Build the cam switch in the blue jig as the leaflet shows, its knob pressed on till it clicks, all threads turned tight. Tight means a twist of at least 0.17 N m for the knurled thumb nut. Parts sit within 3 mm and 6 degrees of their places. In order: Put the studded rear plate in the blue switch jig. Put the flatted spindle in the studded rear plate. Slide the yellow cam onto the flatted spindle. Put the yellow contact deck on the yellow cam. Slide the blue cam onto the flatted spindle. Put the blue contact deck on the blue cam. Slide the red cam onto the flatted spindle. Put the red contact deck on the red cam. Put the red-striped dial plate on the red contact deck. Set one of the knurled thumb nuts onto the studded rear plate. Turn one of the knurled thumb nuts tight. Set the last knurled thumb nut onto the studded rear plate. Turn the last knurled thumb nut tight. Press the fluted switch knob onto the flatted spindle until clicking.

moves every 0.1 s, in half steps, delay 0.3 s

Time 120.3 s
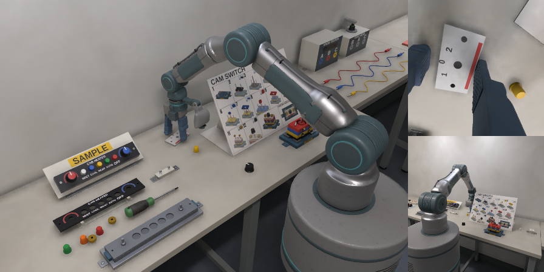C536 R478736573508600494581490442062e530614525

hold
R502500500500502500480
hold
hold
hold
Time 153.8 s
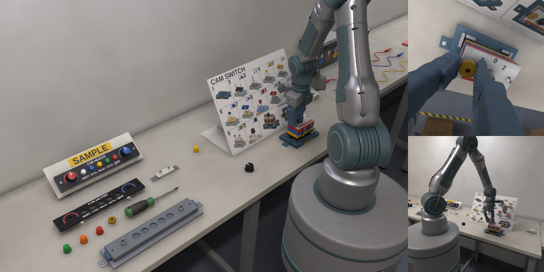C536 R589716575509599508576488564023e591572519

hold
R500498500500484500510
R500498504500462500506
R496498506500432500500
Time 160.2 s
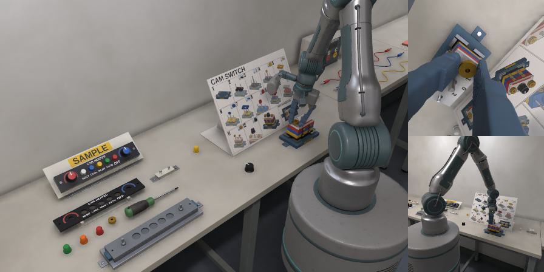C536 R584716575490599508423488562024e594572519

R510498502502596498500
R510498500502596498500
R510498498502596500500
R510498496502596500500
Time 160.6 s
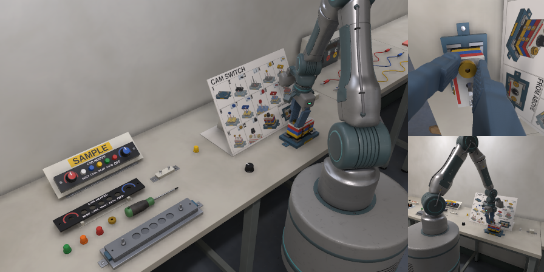C536 R586716576497599512476487596023e593571518

R510498494502600500500
R510498492502602500500
R506498494500572498500
R504496496500530498500
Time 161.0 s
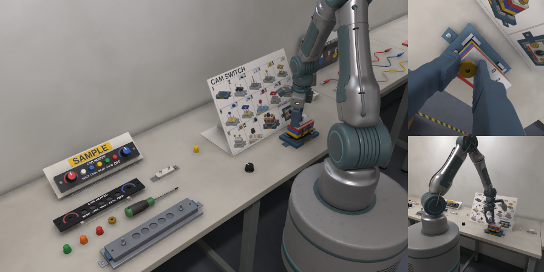C536 R588716576507599511553488584023e591571518

hold
R500498498
R500498498502500500510
R500498500500486500505
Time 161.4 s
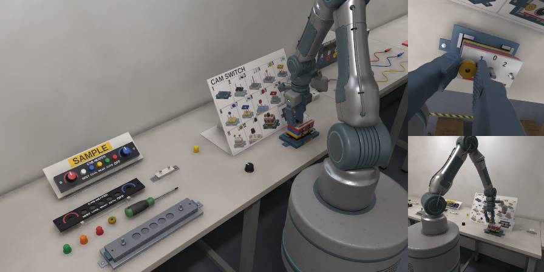C536 R589716575510599507577488563023e590572519

R498498502500468500500
R494496504500440500500
R490496504500414500500
R488498504500402500500
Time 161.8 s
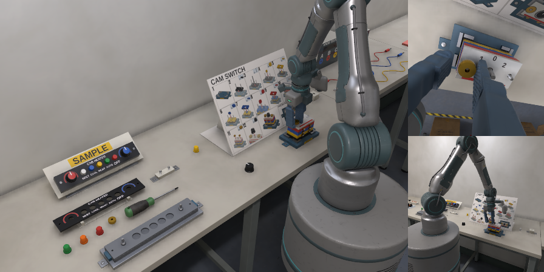C536 R589716576509599509570488571029e591572519

R488498500500402502500
R486496498500404502500
R486496496500404502500
R486498494500404500500
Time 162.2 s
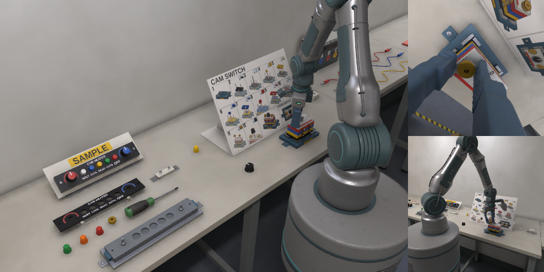C536 R587716577502599512510488599029e592571518

R488498492500402500500
R490498488500398502500
R492498488500394502500
R494498486500388502500
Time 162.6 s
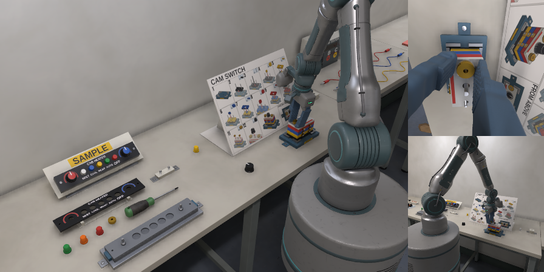C536 R584716576494599511451488586029e593571518

R496496484500398500500
R498498488500440500500
hold
R500498498500498500500
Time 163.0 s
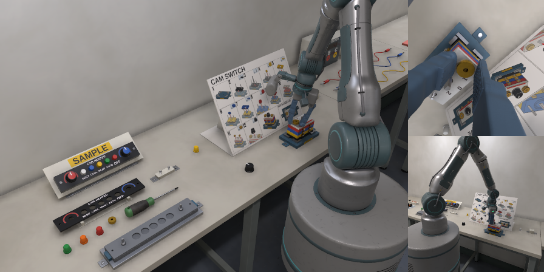C536 R583716574488599502402487517029e595572520

hold
R500496498500506500490
R502496500500522500500
R502498504500544500500
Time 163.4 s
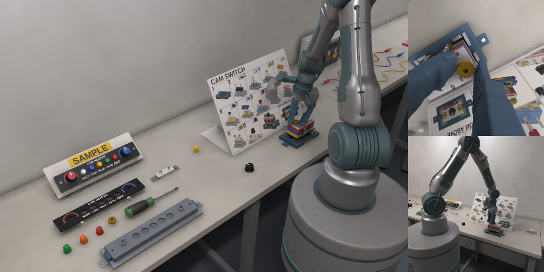C536 R583716573487599501401487508029e595572520

R504498506500578500500
R506498508502604500500
R508498508502608500493
R508498506500602500504
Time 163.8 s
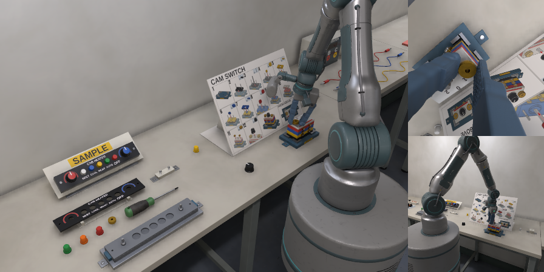C536 R583716574488599504406487532024e595572520

R510498504500598500500
R510498502500598498500
R512498500500596498500
R512498498500596498500
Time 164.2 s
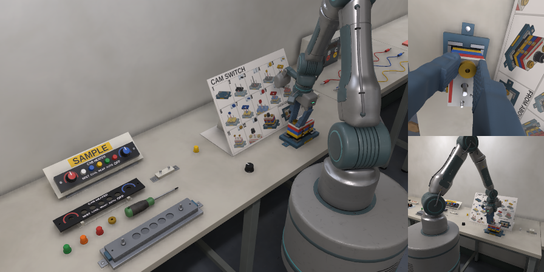C536 R585716576495599512464487592023e594571518

R512498496502596500500
R510498494502600500500
R510498492500604500500
R508498492500580498500
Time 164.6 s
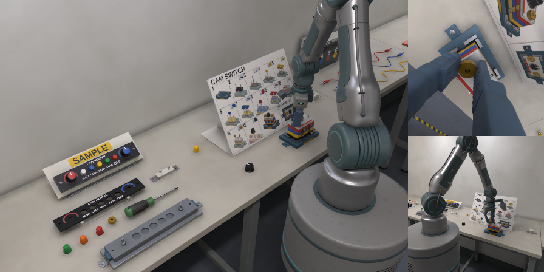C536 R587716576503599512524487596023e592571518

R504498496500538498500
hold
hold
R500498500502482500510
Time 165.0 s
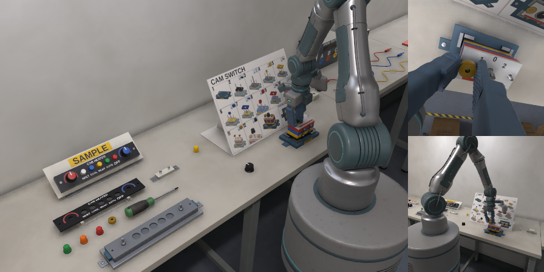C536 R589716575510599508576487564023e591572519

R498498504502462500505
R494498506500434500500
R490496504500410500500
R488496502500400500500
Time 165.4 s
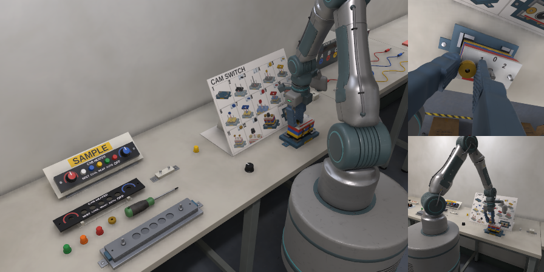C536 R589716575509599509571487569029e591572519

R488496500500402500500
R486498498500404502500
R486498494500404502500
R488498494500404500500
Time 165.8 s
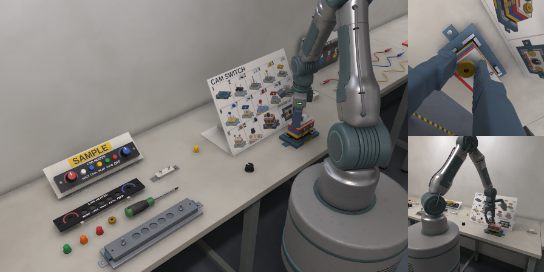C536 R587716577502599512515487598029e592571518

R488496492500402500500
R488498488500398502500
R490498486500394502500
R494498484500388502500
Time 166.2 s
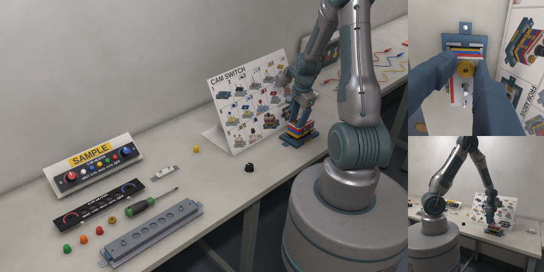C536 R585716576494599511447488584029e593571518

R498496486500404500500
R500498492500448500500
hold
hold
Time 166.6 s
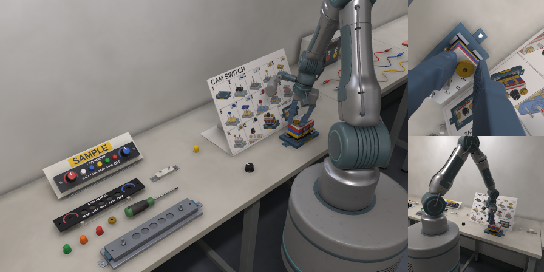C536 R583716574487599503403487522029e595572519

hold
R500496498500518500490
R502496502500540500500
R504496504500574500500
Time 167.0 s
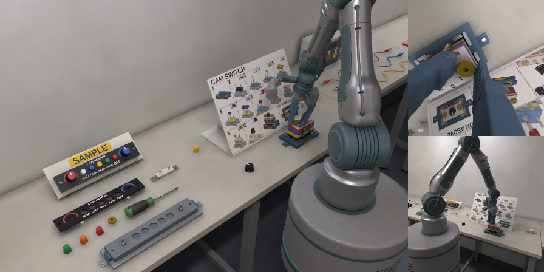C536 R583716573487599501401487508029e595572520

R504498508500602500500
R506498508500608500500
R508496506500604498494
R510496504502600498500
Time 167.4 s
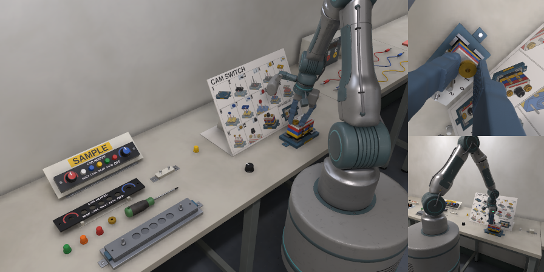C536 R584716575488599506412487547023e595572519

R510496502502596498500
R510496500502596500500
R512496498500596500500
R512496496500596500500
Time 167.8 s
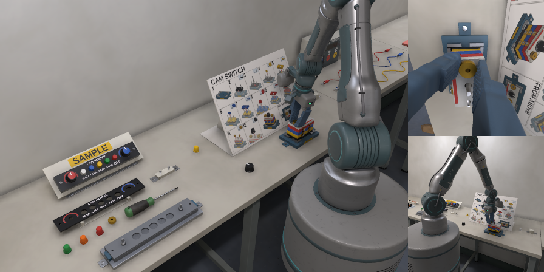C536 R586716576496599512469487594023e594571518

R510498494500600498500
R510498492502604498500
R508496492502588498500
R504496494502548500500
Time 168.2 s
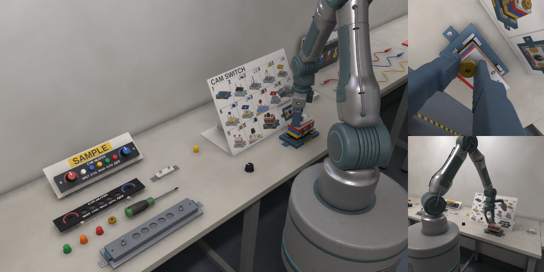C536 R588716576505599511538488592023e592571518

R502496498500514500500
R500496498
hold
R500498498502494500510
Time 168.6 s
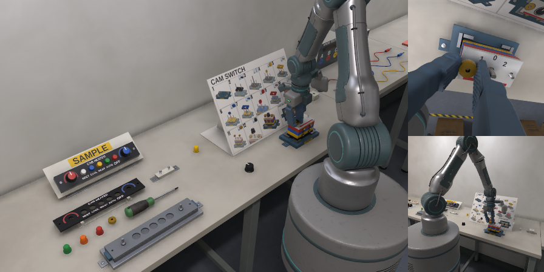C536 R589716575510599508577487562023e590572519

R500498502500478500506
R498496504500458500500
R492498504500430500500
R488498502500406500500
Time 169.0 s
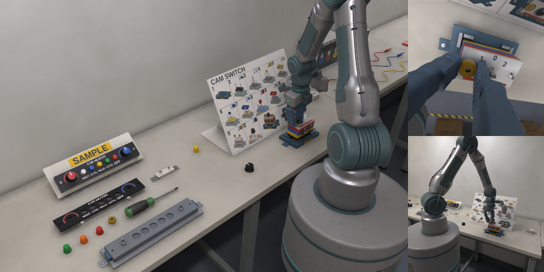C536 R589716575510599508575487565027e590572519

R488498502500400500500
R488498500500402500500
R486498498500404502500
R486496494500404502500
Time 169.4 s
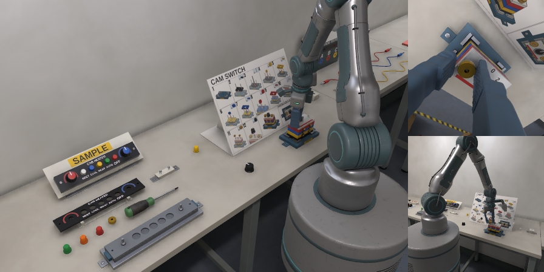C536 R588716577504599512529487595029e591571518

R488496494500404500500
R488498490500402500500
R488498488500398502500
R492498486500392502500
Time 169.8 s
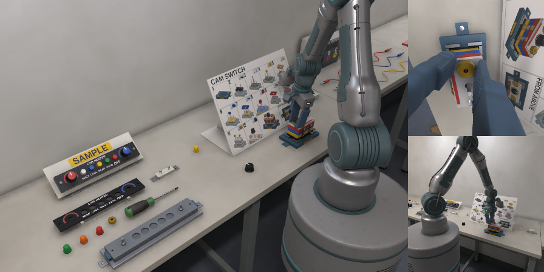C536 R585716576494599511452487587029e593571518

R496498484500386500500
R498498486500412500500
R498496492500458500500
hold
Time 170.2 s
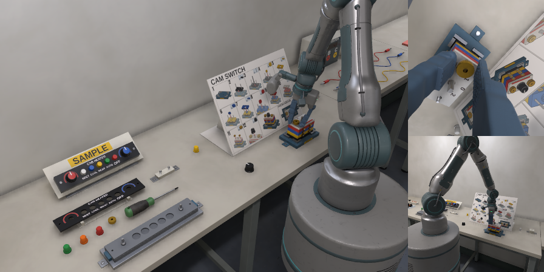C536 R583716574488599505408487537029e595572519

hold
R500498498500504500489
R502498500500518500500
R502500502500540500500
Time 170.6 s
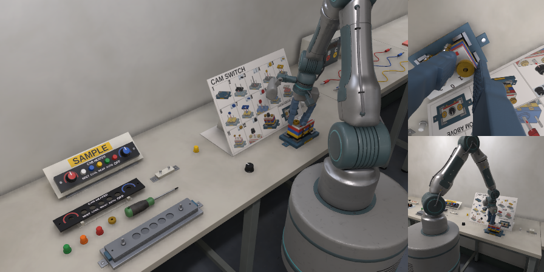C536 R583716573487599502401487508029e595572520

R502498506500574500500
R504498508500600500500
R506498508500608500493
R508498506500604500504
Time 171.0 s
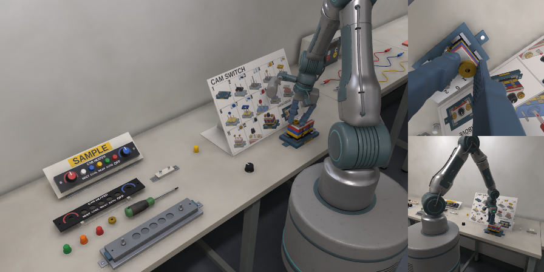C536 R583716574488599504405487529024e595572520

R510498504500598500500
R510498502500596500500
R512498500500596498500
R512498498500596498500
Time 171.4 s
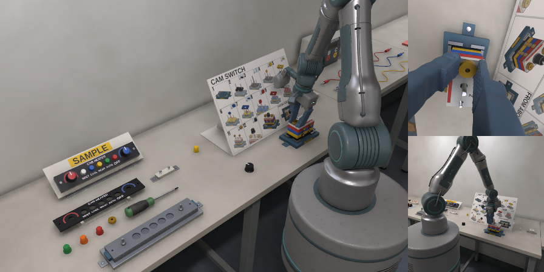C536 R585716576494599511453487587023e594571518

R512498496502596498500
R510498494502600500500
R510498492502606500500
R508498492500588500500
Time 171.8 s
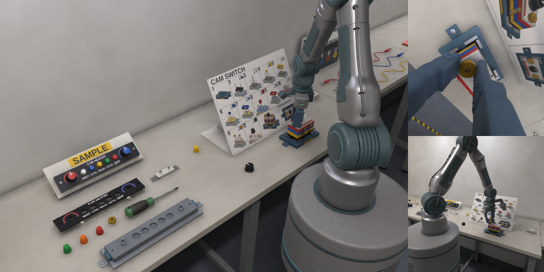C536 R587716576503599512521487597024e592571518

R504498496500546498500
hold
R500498498
R500498498502500500500
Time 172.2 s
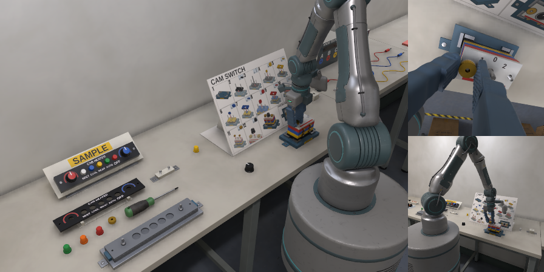C536 R589716575510599508576487564024e591572519

hold
hold
R500498502500484500510
R498498504500462500505
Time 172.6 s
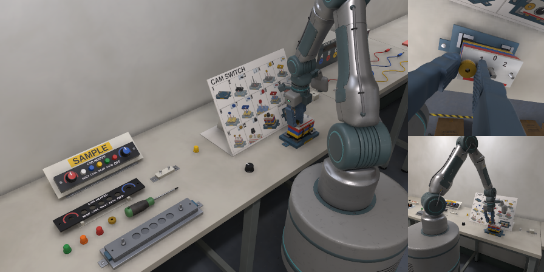C536 R589716575510599508577487562024e590572519

R494498506500432500500
R490498504500410500500
R488498502502402500500
R488498498502402500500
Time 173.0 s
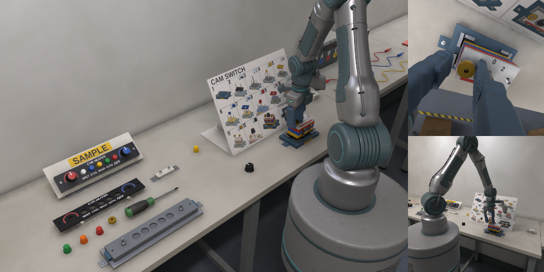C536 R589716576508599509564488576034e591572519

R486496496500404502500
R486496496500404502500
R488498496500404500500
R488498492500402500500
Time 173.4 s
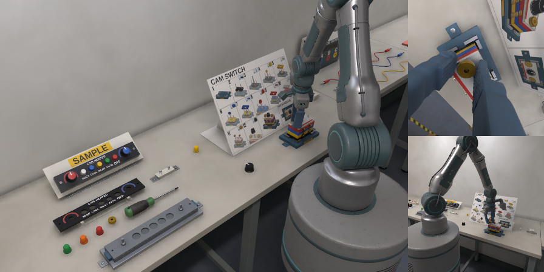C536 R587717577500599513498487599029e592571518

R488498488500398502500
R492498486500392502500
R494498484500386500500
R496496486500406500500
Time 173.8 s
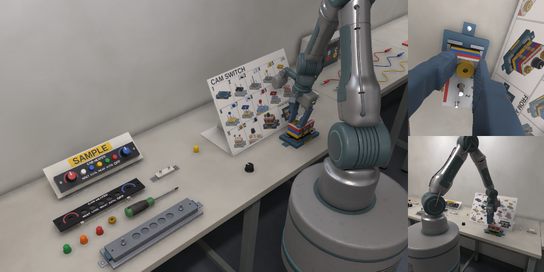C536 R584716576490599509426487566029e594572519

R498496490500450500500
hold
hold
R500498498
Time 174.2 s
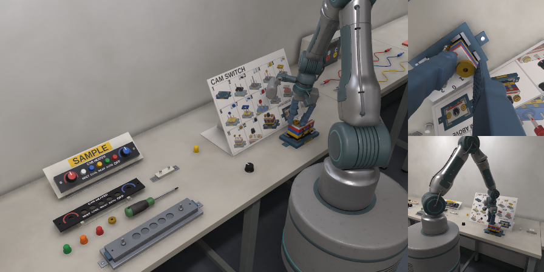C536 R583716574487599502401487511029e595572520

R500498500500508500490
R502498502500524500500
R504498504500552500500
R504498506500586500500
